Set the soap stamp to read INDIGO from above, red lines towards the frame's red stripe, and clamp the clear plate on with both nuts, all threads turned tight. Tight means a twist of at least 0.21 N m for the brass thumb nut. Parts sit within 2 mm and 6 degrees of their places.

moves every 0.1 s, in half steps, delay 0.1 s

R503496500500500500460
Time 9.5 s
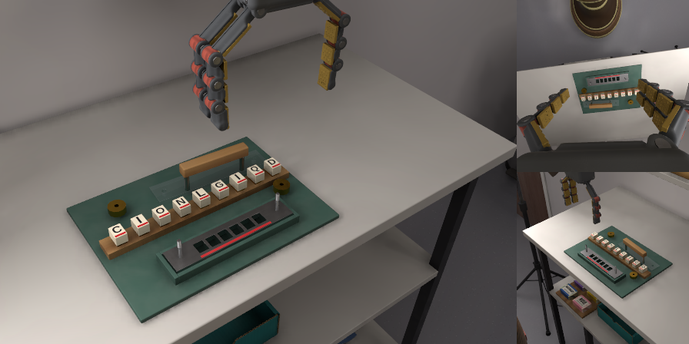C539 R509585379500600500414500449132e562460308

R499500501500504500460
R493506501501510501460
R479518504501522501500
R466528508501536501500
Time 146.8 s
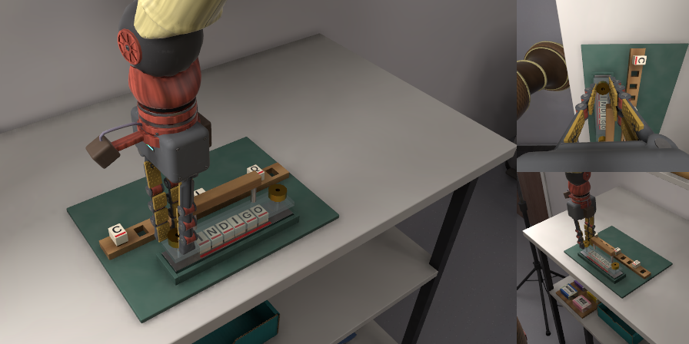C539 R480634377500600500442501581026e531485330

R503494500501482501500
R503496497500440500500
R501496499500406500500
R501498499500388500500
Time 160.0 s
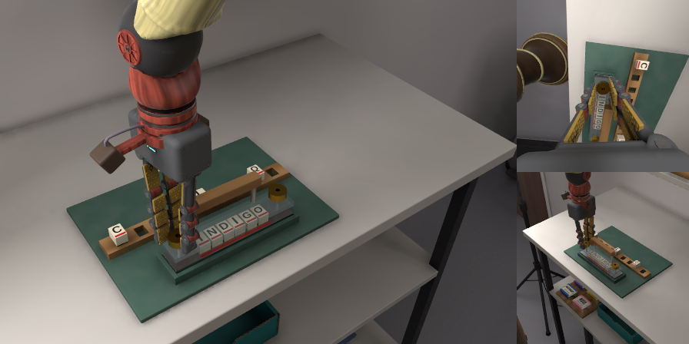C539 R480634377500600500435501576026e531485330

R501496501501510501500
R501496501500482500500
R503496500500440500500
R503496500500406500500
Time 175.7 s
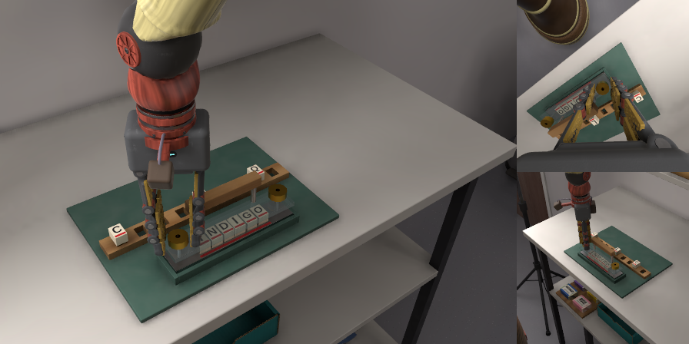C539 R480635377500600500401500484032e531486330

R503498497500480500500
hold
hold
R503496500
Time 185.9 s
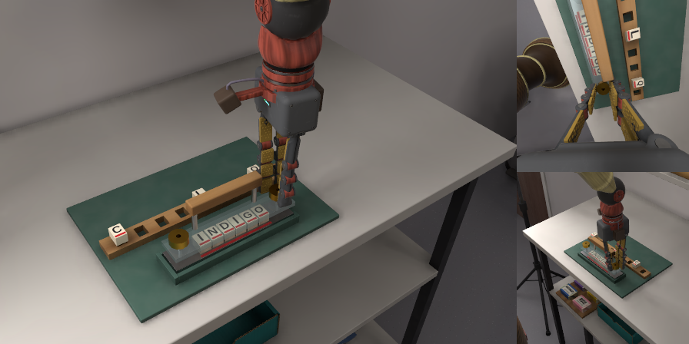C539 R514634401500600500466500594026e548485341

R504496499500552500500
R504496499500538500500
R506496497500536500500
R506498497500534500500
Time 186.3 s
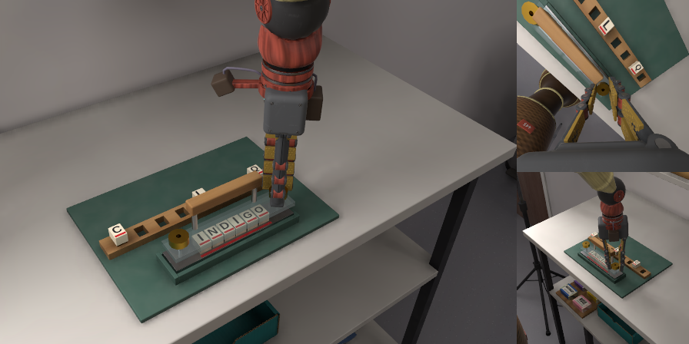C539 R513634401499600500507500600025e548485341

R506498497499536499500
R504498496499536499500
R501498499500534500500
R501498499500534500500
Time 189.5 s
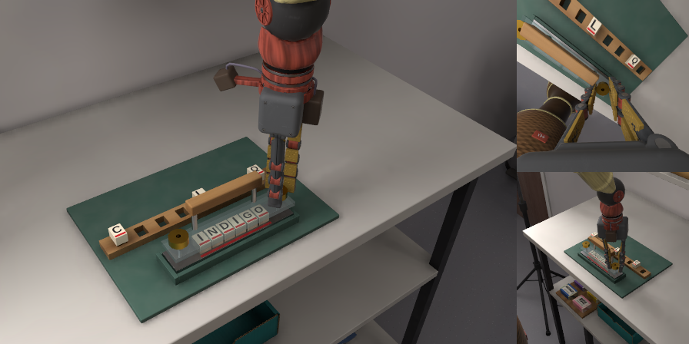C539 R514635401500600500527500596026e548485341

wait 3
R501496499500498500510
R501496499500498500507
hold
hold
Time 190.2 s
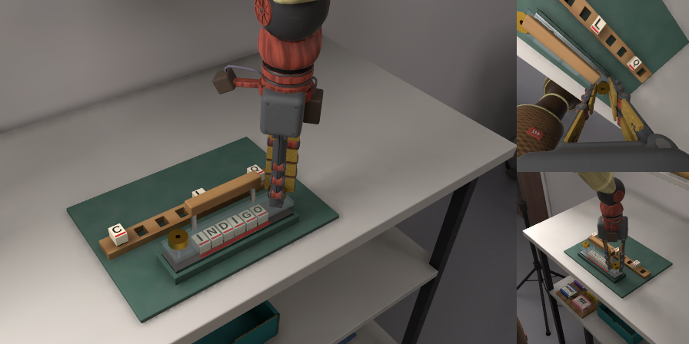C539 R514635401500600501517499599025e547485341

hold
R501496499
R501494499
R503484500
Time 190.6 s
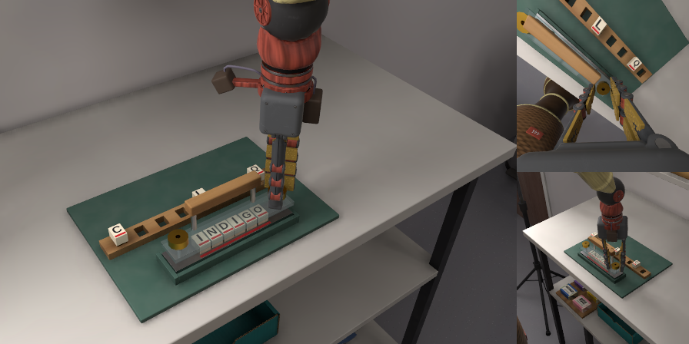C539 R513635401500600501516499599032e547485341

R503470500499500501500
R504448499
R504428496500500500528
R510412487500500500500
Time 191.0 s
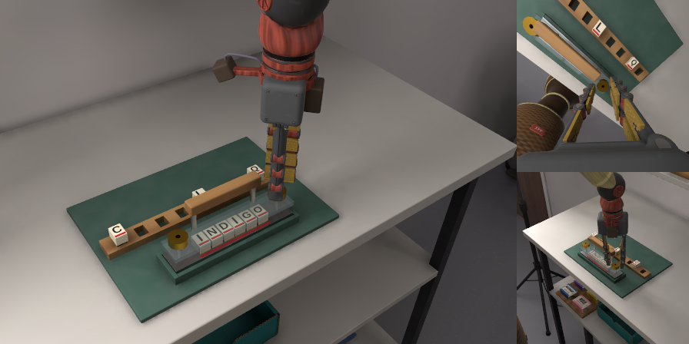C539 R514629401499600500516500599032e549482339

R514412477
R521426465
R524444462
R520462469
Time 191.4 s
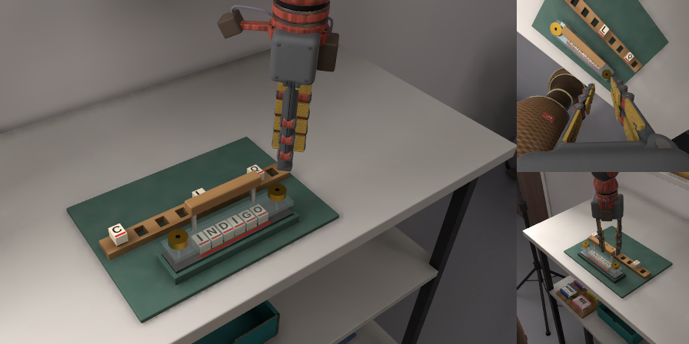C539 R516612397499600501516499599037e555473328

R513476482
R506490492
hold
hold
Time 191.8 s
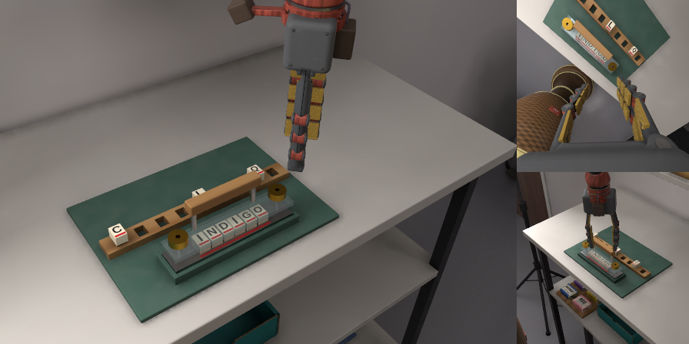C539 R519607392499600500516500599060e558470322

hold
hold
hold
hold
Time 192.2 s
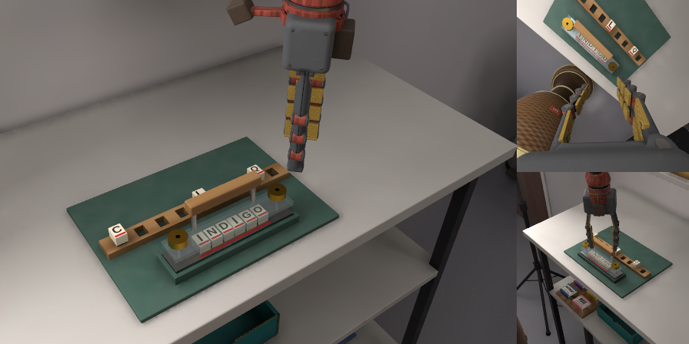C539 R518607392500600500516500599060e558470322

hold
hold
hold
hold
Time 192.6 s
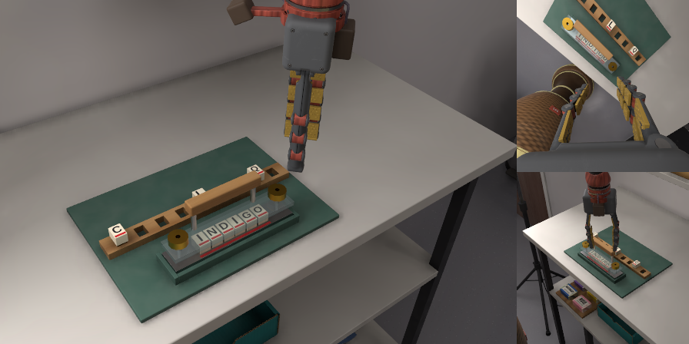C539 R518607392500600500516500599060e558470322

hold
hold
hold
hold
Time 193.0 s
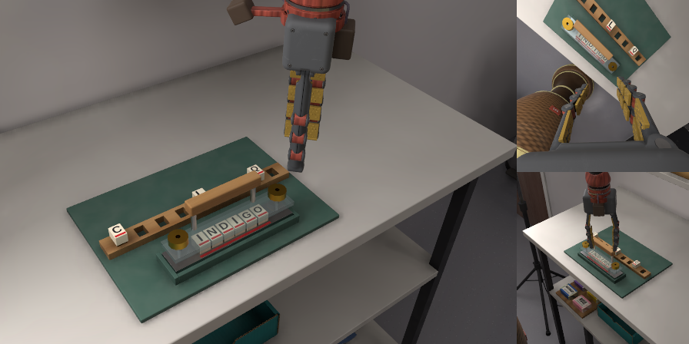C539 R518607392500600500516500599060e558470322

done
